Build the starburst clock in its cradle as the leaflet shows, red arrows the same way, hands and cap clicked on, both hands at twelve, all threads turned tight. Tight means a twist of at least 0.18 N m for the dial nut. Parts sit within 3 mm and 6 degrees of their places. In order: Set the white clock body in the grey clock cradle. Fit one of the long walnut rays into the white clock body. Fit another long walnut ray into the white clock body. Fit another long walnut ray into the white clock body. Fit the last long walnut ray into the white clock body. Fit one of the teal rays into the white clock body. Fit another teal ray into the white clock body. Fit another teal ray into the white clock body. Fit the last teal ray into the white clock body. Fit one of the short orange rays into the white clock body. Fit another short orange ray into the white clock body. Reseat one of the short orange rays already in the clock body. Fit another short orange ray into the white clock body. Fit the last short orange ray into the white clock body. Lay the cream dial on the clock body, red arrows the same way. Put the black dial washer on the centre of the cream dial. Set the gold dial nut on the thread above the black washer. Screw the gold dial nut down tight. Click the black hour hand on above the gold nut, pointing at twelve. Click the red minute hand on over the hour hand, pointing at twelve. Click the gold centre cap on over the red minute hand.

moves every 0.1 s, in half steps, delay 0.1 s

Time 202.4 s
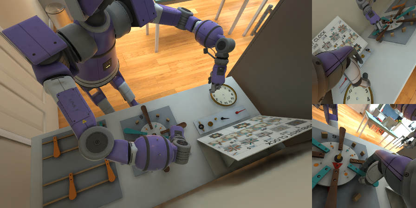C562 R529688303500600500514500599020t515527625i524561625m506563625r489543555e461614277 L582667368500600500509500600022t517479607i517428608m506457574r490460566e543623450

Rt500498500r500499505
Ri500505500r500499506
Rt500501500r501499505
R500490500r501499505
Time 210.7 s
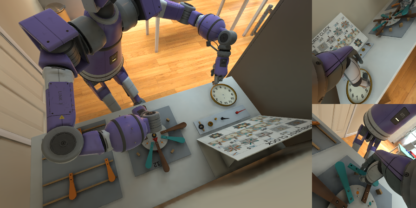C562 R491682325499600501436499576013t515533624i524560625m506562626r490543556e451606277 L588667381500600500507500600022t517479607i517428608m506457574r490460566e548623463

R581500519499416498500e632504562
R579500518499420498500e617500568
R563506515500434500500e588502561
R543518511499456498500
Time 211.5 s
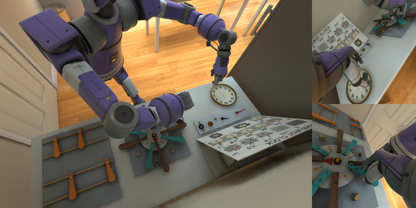C562 R510685329500600500402500519013t515533624i524560625m506562626r490543556e478609294 L588667381500600500507500600022t517479607i517428608m506457574r490460566e548623463

hold
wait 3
R501504502500494500500
R501508502500488500500
R500510500
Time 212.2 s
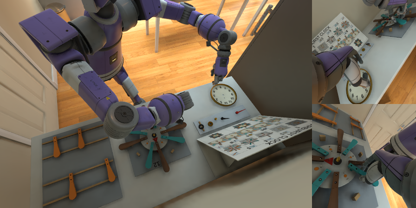C562 R510685330500600500401500516013t515533624i524560625m506562626r490543556e479609295 L588667381500600500507500600022t517479607i517428608m506457574r490460566e548623463

R500510500t500511497
R500510500
R500510500
hold
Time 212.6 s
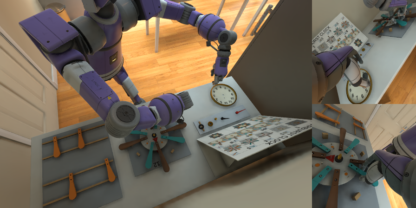C562 R510687329500600500401500514014t515532624i524560625m506562626r490543556e479610296 L588667381500600500507500600022t517479607i517428608m506457574r490460566e548623463

hold
hold
hold
hold
Rt500506499i500497500m500497499
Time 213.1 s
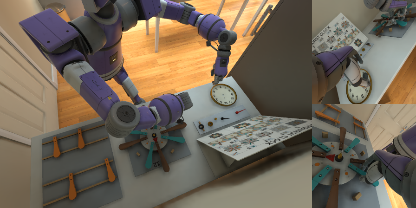C562 R510688330500600500401500514014t515532624i524560625m506562626r490543556e479610296 L588667381500600500507500600022t517479607i517428608m506457574r490460566e548623463

Rt500499500i500499500m500499500
Ri500501500m500501500
Rt500499500i500502500m500502500
Rt500499500i500503500m500503500
Rt500498500i500503500m500503500
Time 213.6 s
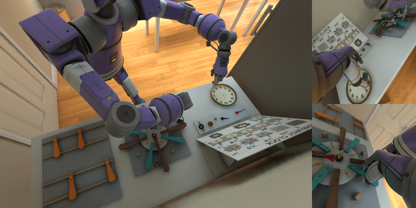C562 R510688330500600500401500514017t515530625i524562626m506563626r490543556e479610296 L588667381500600500507500600022t517479607i517428608m506457574r490460566e548623463

Rt500494500i500506500m500505500r500499504
Rt500495500r500498506
Ri500504500r500497507
Rr500499505
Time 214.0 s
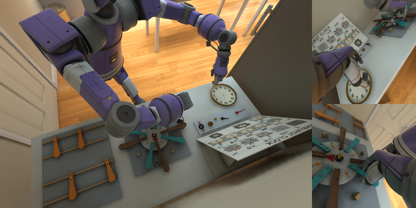C562 R510688330500600500401500514028t515525625i524568626m506568626r490541560e479610296 L588667381500600500507500600022t517479607i517428608m506457574r490460566e548623463

Rr500500504
hold
R496488500500502500500r500500502
R489468497500508500500
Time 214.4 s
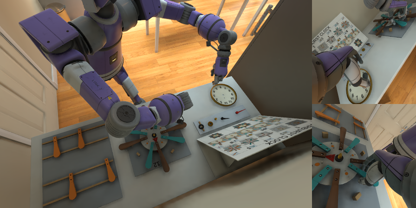C562 R510688330500600500401500514029t515525625i524569626m506569626r490540565e479610295 L588667381500600500507500600022t517479607i517428608m506457574r490460566e548623463

R465466490500528500500
R428480481500556500500e415484433
R400492473500576500500e376488420
R392498470501580502500e353492428
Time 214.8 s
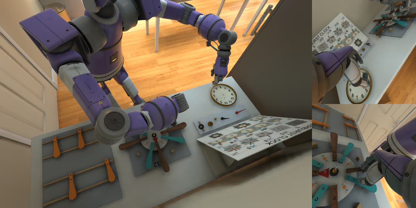C562 R499682326501600500409501542029t515525625i524569626m506569626r490540566e462606282 L588667381500600500507500600022t517479607i517428608m506457574r490460566e548623463

R386502471501584502500e335492440
R389502472501586502500e322488459
R391502473502584499500e315484483
R391500471502582499500
